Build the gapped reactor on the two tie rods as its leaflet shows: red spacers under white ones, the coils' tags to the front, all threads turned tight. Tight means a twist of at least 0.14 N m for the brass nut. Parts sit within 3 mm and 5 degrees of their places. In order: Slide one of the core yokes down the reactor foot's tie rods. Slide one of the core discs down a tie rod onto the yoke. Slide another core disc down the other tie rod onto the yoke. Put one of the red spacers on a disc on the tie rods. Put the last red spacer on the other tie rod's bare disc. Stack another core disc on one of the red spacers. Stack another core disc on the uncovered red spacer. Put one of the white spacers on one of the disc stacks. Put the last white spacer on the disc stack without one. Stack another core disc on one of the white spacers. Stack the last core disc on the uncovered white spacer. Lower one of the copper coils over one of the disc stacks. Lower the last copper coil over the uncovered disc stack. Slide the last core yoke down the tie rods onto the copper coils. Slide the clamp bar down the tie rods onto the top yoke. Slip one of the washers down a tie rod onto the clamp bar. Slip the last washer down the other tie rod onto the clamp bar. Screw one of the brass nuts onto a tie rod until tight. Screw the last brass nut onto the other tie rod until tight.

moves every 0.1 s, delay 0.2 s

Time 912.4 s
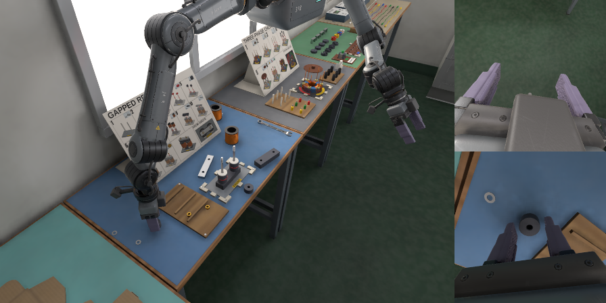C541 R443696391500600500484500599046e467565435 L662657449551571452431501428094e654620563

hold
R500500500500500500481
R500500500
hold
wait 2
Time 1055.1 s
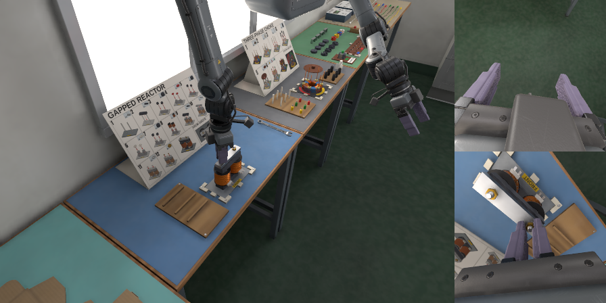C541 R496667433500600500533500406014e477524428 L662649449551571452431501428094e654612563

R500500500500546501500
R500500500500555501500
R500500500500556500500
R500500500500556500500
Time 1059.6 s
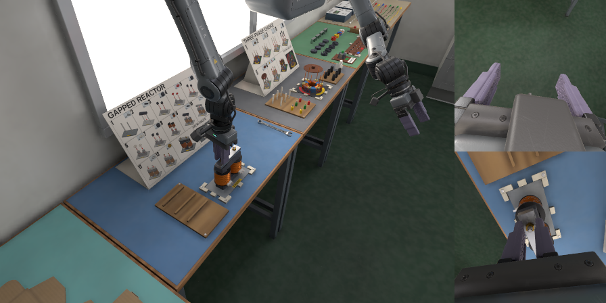C541 R496667433500600500422500562020e470526433 L662649449551571452431501428094e654612563

R500500500500443500500
R500500500500444500500
R500500500500444499500
R500500500500443499500
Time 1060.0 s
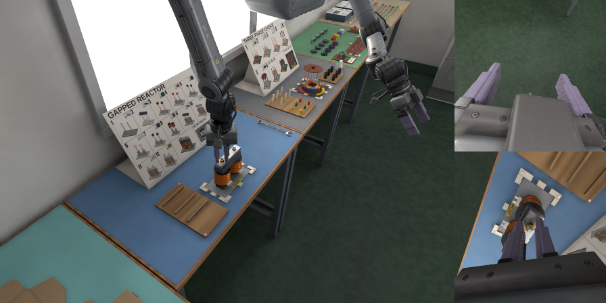C541 R496667433500600500402500480020e472526431 L662649449551571452431501428094e654612563

R500500500500444500500
R501500500500444500500
R500500500500444500500
R500500500500444500500
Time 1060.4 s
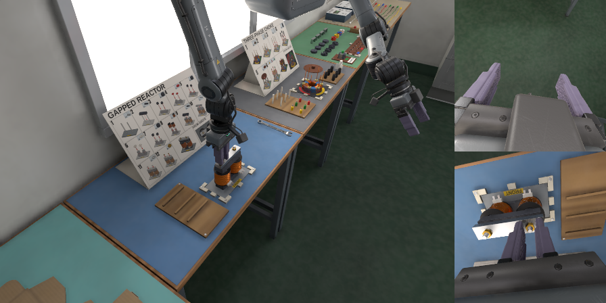C541 R496667433500600500452500412020e474525429 L662649449551571452431501428094e654612563

R499500500500447500480
R500500500500467500500
hold
hold
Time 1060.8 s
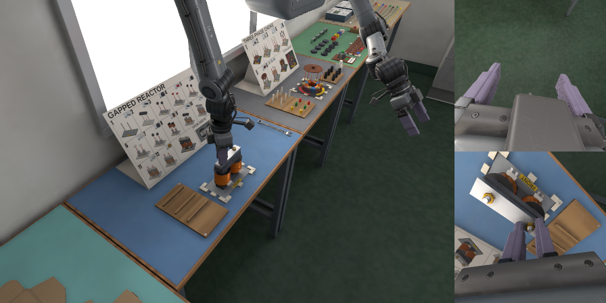C541 R496667433500600500530500404020e477524428 L662649449551571452431501428094e654612563

R500500500500504499500
R500500500500523500500
R500500500500543500500
R500500500500551500500
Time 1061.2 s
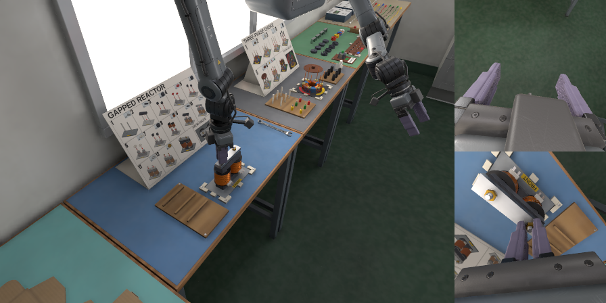C541 R496667433500600500526500403013e477524428 L662649449551571452431501428094e654612563

R500500500500553500500
R500500500500553500500
R500500500500553500500
R500500500500553500500
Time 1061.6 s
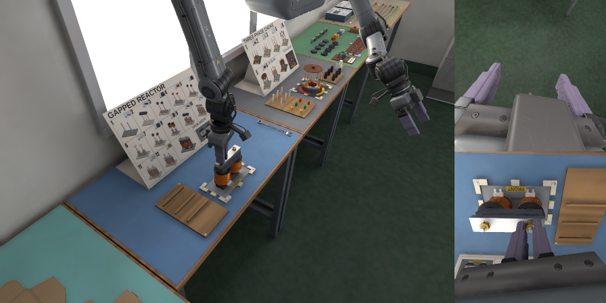C541 R496668433500600500459500409013e474525429 L662649449551571452431500428094e654612563

R500500500500553500500
R500500500500553500500
R500500500500553500500
R500500500500553500500
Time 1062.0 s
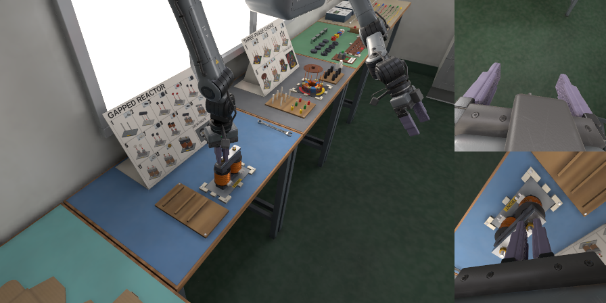C541 R496668433500600500403500477013e472526431 L662649449551571452431500428094e654612563

R500500500500553500500
R500500500500553500500
R500500500500553500500
R500500500500554500500
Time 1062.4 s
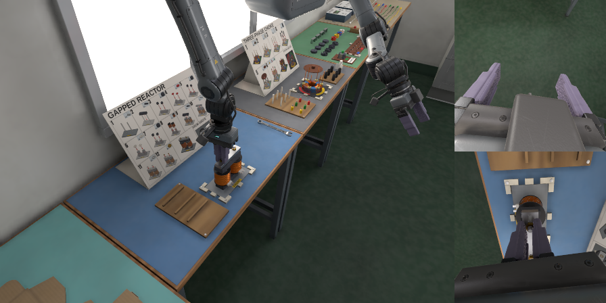C541 R496668433500600500416500555013e471526432 L662649449551571452431500428094e654612563

R500500500500554500500
R500500500500554500500
R499500500500554500500
R500500500500554500500
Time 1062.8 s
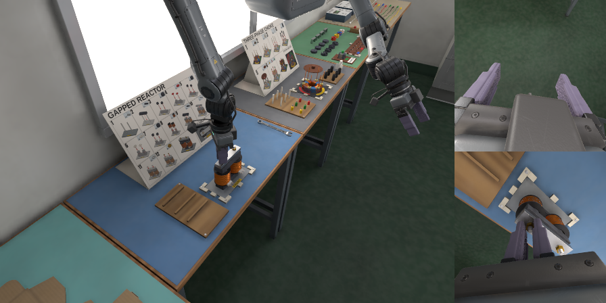C541 R496668433500600500483500599014e469527433 L662649449551571452431500428094e654612563

R500500500500549500500
R500500500500531500500
hold
R500500500500503500500
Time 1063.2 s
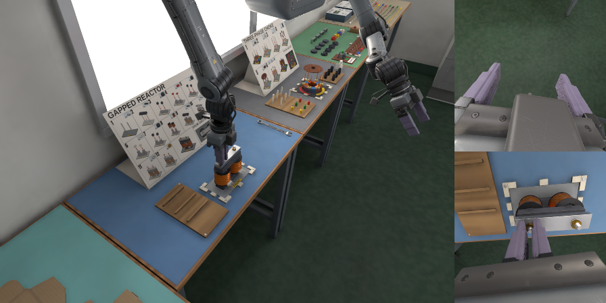C541 R496668433500600500550500587012e468527434 L662649449551571452431501428094e654612563

hold
R500500499500505500500
R500500499500524500500
R500500499500541500500
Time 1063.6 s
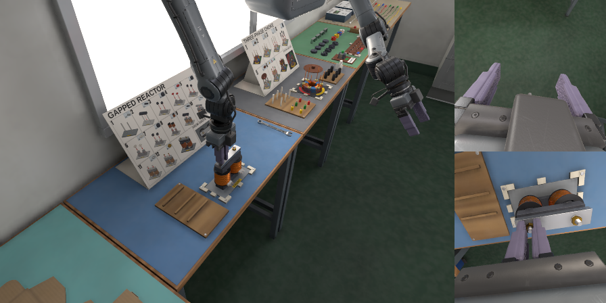C541 R496668433500600500558500581012e468528434 L662649449551571452431501428094e654612563

R500500500500531500500
hold
hold
R500500500500501500500
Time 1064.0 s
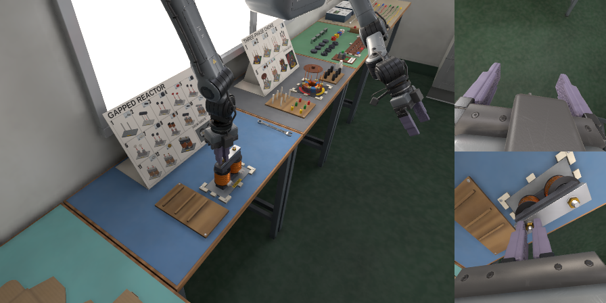C541 R496668433500600500585500552014e467528435 L662649449551571452431501428094e654612563

hold
R500500500500501500510
R500500500500501500508
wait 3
R500500500500500500500
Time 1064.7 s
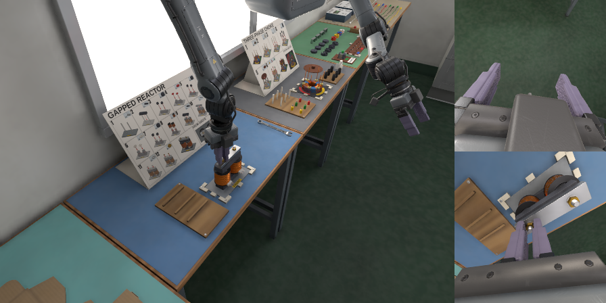C541 R496668433500600500586500551014e467528435 L662649449551571452431501428094e654612563

R500498500500500500504
R500491500
R500481500500500500516
R500468499
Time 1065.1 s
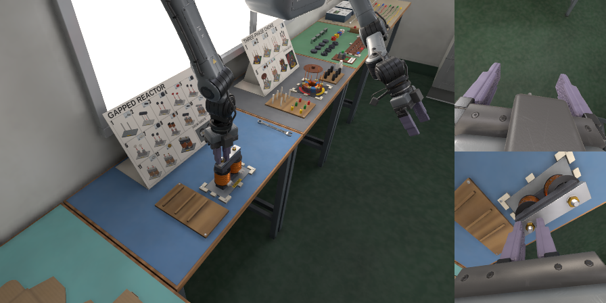C541 R496667433500600500586500550022e467528435 L662649449551571452431501428094e654612563

R500457500500500500539e509455511
R500453500e511450516
R500456500500500500526e510454520
R500467500e508466518
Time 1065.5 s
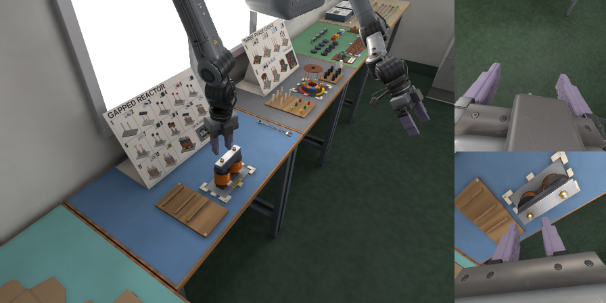C541 R496654433500600500586500550044e469513438 L662649449551571452431501428094e654611563

R500478500
R500489500
hold
hold
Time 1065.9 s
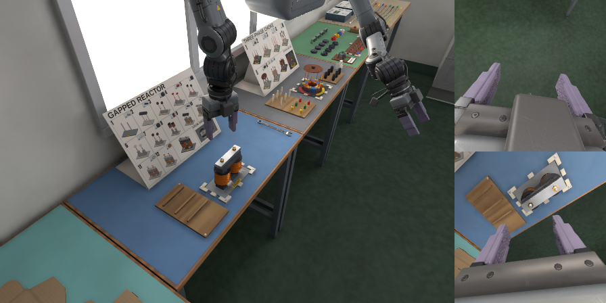C541 R496639433500600500586501550070e473498446 L662649449551571452431500428094e654612563

hold
hold
hold
hold
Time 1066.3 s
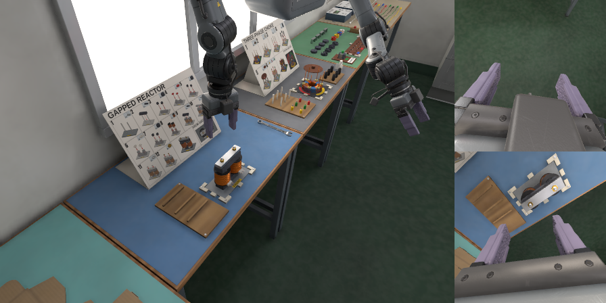C541 R496638433500600500586500550070e473497446 L662649449551571452431501428094e654612563

hold
hold
hold
hold
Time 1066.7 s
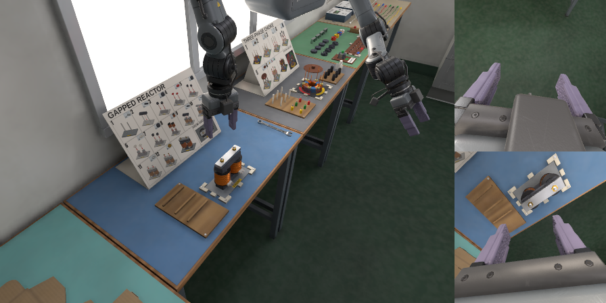C541 R496638433500600500586500550070e473497446 L662649449551571452431501428094e654612563

done
